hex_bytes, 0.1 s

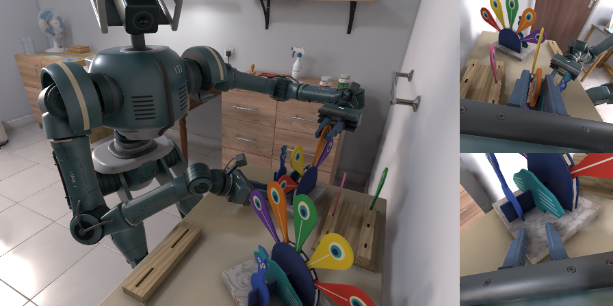R 108 471 653, 86 40 32, 35 0 -94, 28. L 262 322 709, -62 26 -74, -77 0 64, 22. Base. Camera 506, 1 47 88, 100 -1 0

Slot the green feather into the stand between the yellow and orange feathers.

800800800800800800BF386A8047FA7FC7F97F5CC5800800800
